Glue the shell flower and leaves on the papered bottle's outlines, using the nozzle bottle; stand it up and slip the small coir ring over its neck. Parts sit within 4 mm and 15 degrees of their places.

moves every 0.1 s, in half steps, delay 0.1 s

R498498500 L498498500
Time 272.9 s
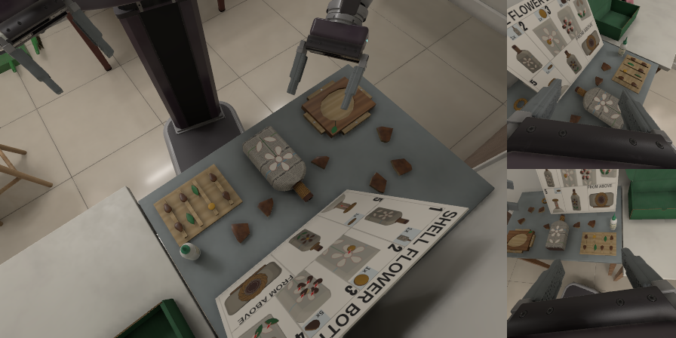C568 R429592333555570454435500424094e397483367 L529610330471561426411512545094e526510390

B498504496
B493515487
B486529475
R508496511 B480542464
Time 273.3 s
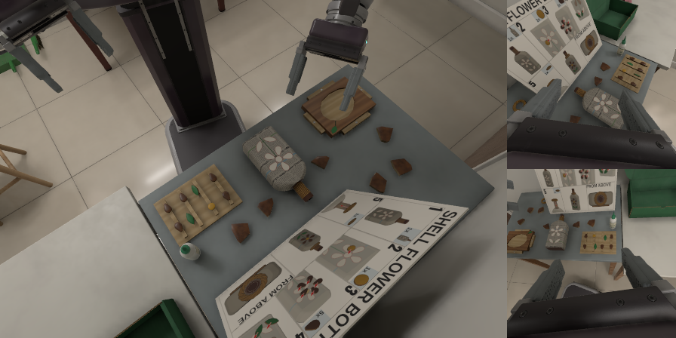C568 R429593335554570453434501425094e398483370 L528610330470562427413513547094e527510390

L510498512 B477549458
B477550457
R500500498 B479545461
B483535469
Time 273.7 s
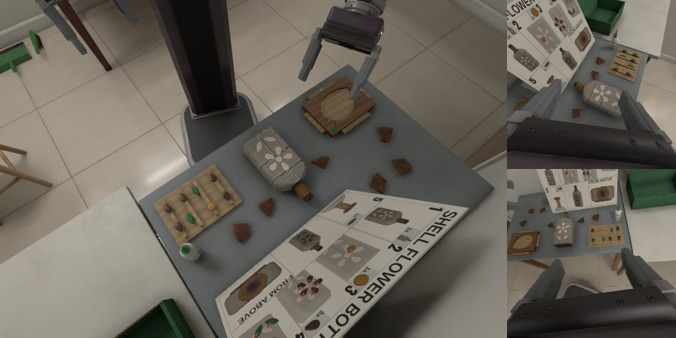C568 R436592355548569446425500434094e408483390 L535609338461561431419512557094e538510396

B490521480
hold
hold
hold
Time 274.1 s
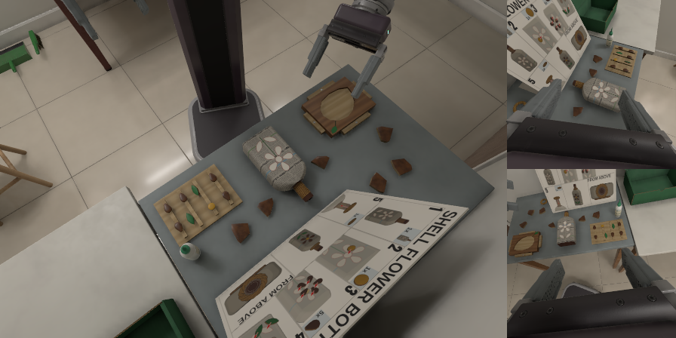C568 R438592361545569444422500438094e413483400 L536609339458561433422512561094e543510397

hold
hold
hold
hold
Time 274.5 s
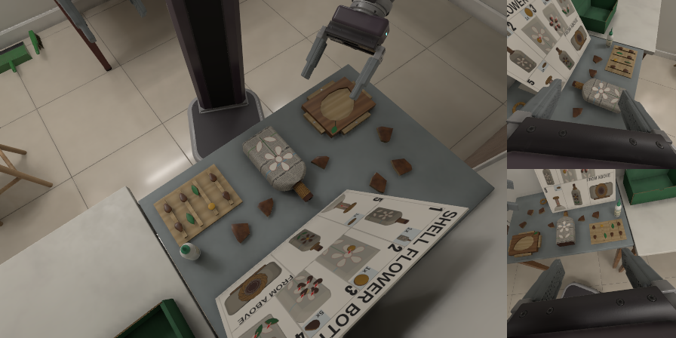C568 R438592360545570444422500437094e413483400 L535610338458561433422512561094e544510397

hold
hold
hold
hold
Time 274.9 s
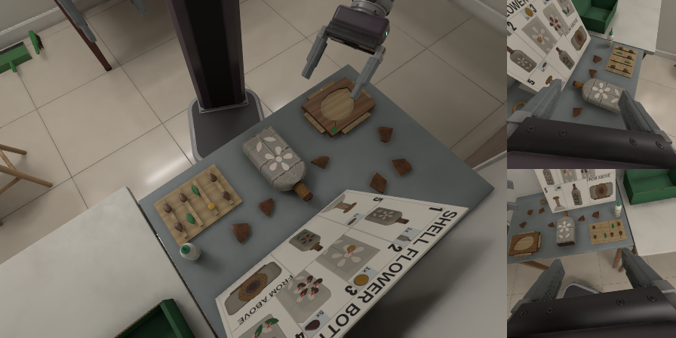C568 R438592360545570444422500437094e413483400 L535610338458561433422512561094e544510397

R500506502e500506500 L500506502e500506500
R500520502e500520500 L500520502e500522500
R498536502e500536500 L498536500e500536500
R498548500e497548496 L498548500e502548498
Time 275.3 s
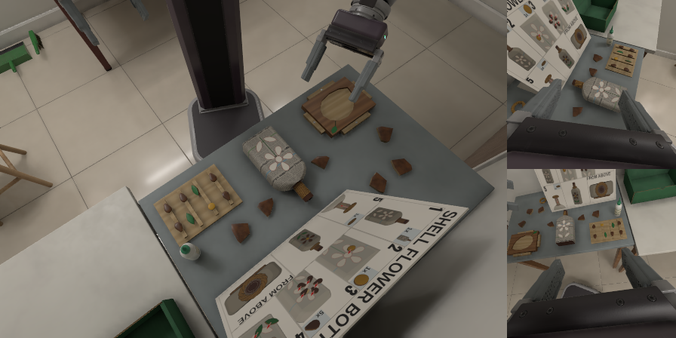C568 R438595360545570444422500437094e413485400 L535613338458561433422512561094e544512397

R498556500e496556490 L498554500e504554497
R500552502e499552492 L500550502e502552500
R500546502e500546500 L500546502e500546500
R498542502e501542504 L500540502e500544500
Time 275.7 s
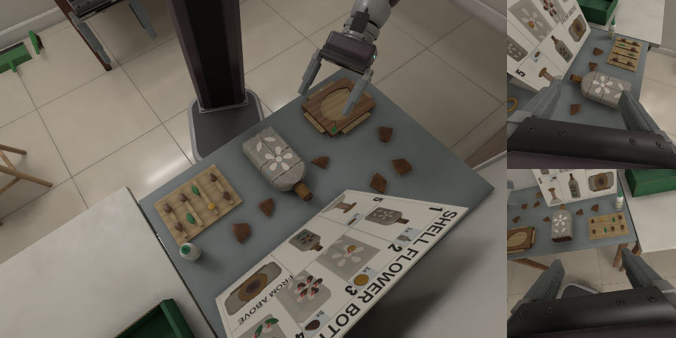C568 R438607360545570444422500437094e413496398 L535624338458561433422512561094e544523397

R498536502e502538510 L498534502e496538503
R498520502e504522512 L498520500e495524505
Re504508510
hold
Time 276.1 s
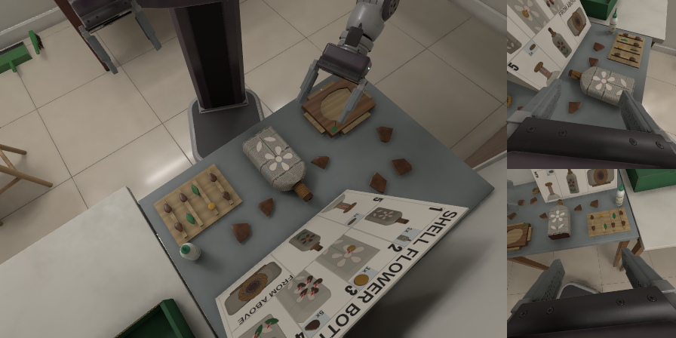C568 R438613360545570444422500438094e413504400 L535630338458561433422512561094e544531397

R500500500
hold
hold
R504510489510500500497 L514488512500494500500
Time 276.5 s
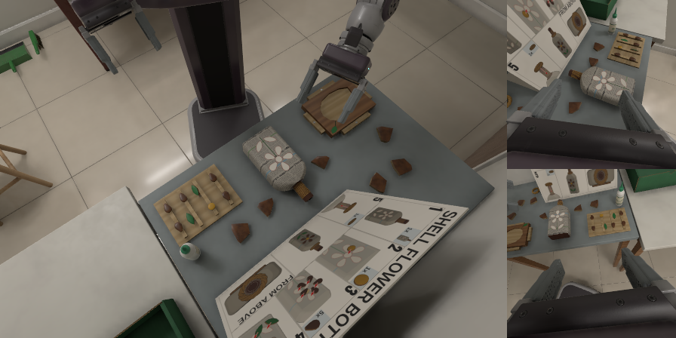C568 R438613360545570444422500437094e413504400 L535630338458561433422512561094e543531397

R512522474523502502491 L533476525500488498500
R521536456536504506500 L551462536498480498500
R527546441544506511494 L566452546498474498500
R529552432545510517500 L573448551498472498500
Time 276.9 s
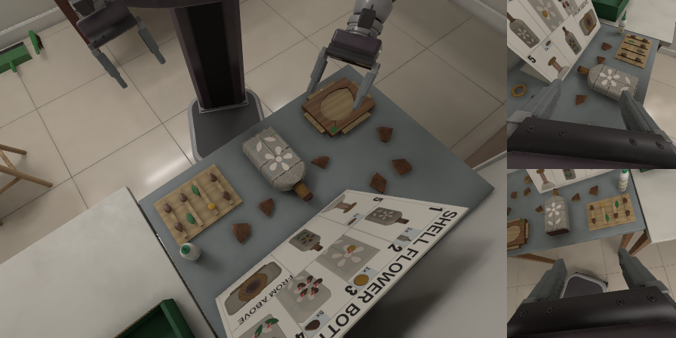C568 R441619353542580458421510440079e416504393 L543624344466561428416514552094e544527403

R528552426542516523493 L569452549500474498500
R528552422530522532500 L555462537500478498500
R525552419516526538495 L537472526500484498500
R525548417502528538500 L519484515
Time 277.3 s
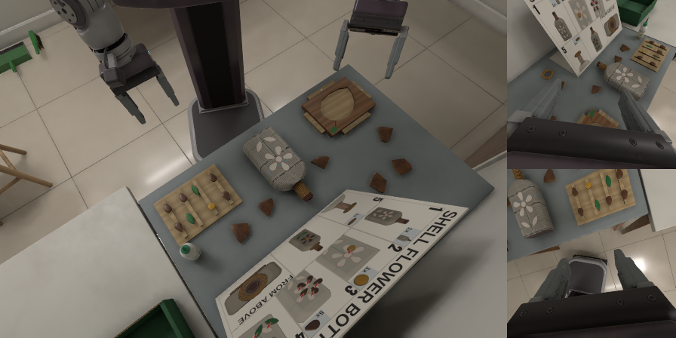C568 R447631338521595478412509453067e428508372 L556615353480560423408515536094e544518414

R524544413490532538500
R526542413476534537500
R526540411463534531500
R525536409449530521500e547608512 Le502500500
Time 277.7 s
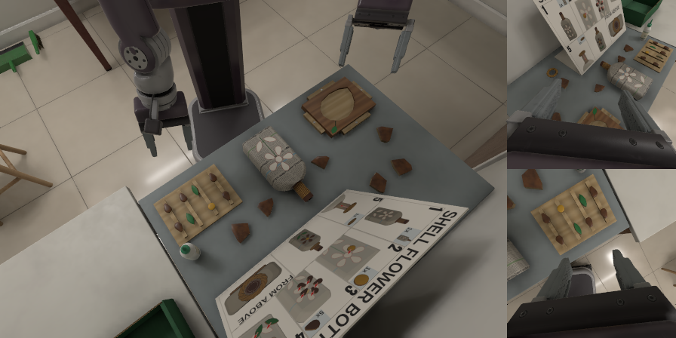C568 R453642319489594469405481475067e442524368 L558614354482561423407516534094e543517416

R526534411441528512500
R526530414436524503500
R527526420434518495500
R527524429435512485500
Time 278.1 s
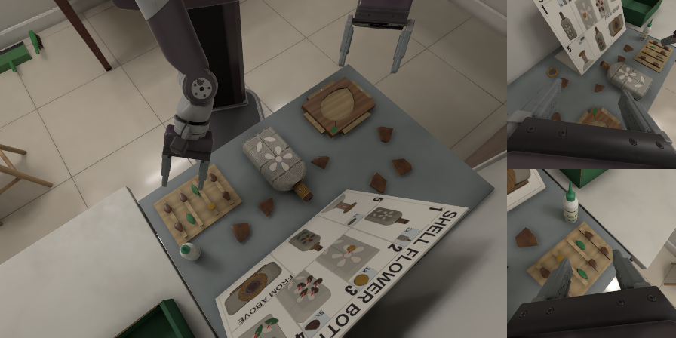C568 R458649301473574438405470505067e451547369 L558614354482561423407516534094e543517416

R525522433436508480500
R522520439439504478500
R520516450446502479500
R514512465459500483500
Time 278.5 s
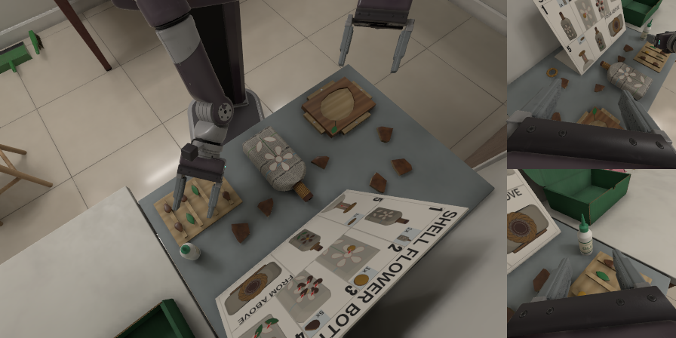C568 R464654286476545414403489521067e453571370 L558614354482561423407516534094e543517416

R508506476472498489500
R502502489485498492500
hold
R496498501
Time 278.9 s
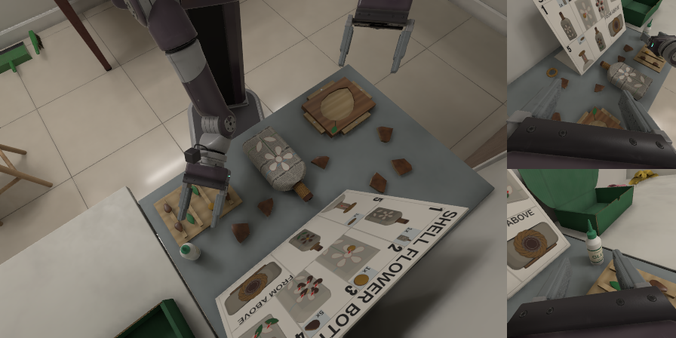C568 R466656282479531407402500522067e453584371 L558614354481561423407516534094e543517416

hold
hold
hold
R496496501
L496496503
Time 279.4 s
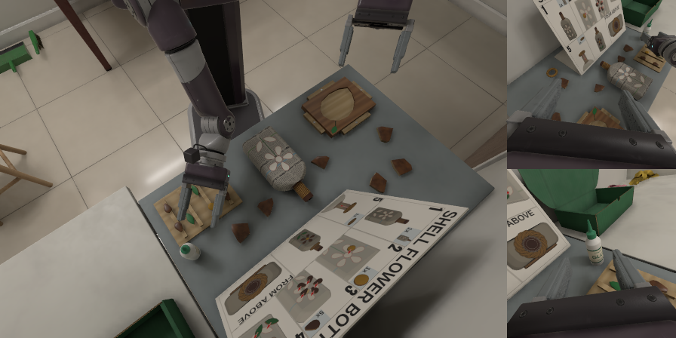C568 R466656282480531407402500522067e453584371 L558614354481561423407516534094e543517416

hold
hold
hold
R491510485
R485520468
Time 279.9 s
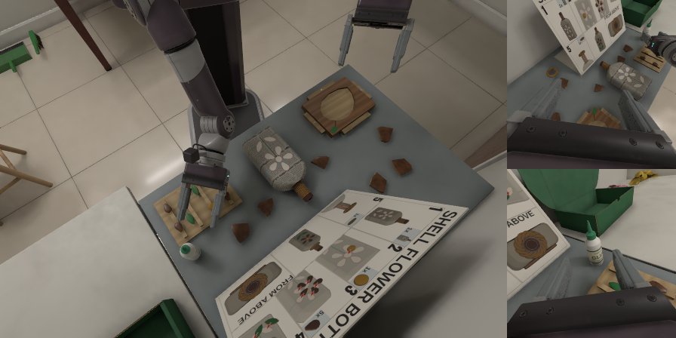C568 R466656282480531407402500521067e453584371 L558614354481561423407516534094e543517416

R481524459
R484524454500500500500
R484518452
R486514454
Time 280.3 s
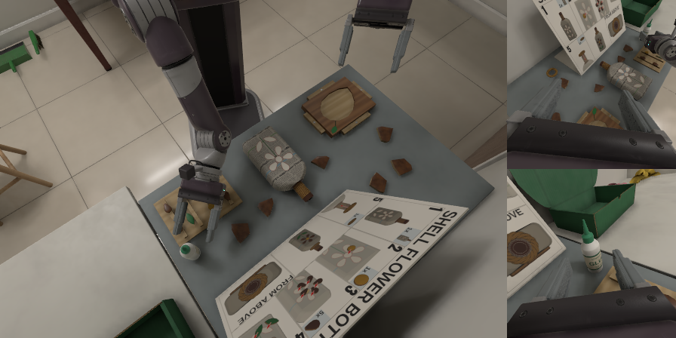C568 R463661273479531407402500522067e451591366 L558614354481561423407516534094e543517416

R487510460
R490506465
R492502479
hold
